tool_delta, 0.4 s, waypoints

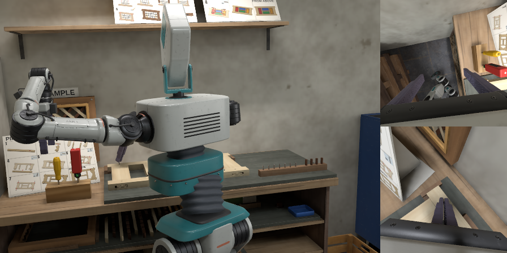R -404 540 1964, -38 89 24, 53 0 85, 4. L -540 314 1359, 0 100 0, -17 0 98, 128. Base. Camera 620, -1 19 98, 100 4 0

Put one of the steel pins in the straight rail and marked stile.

R498500504499500501496 L501500500 B500500500
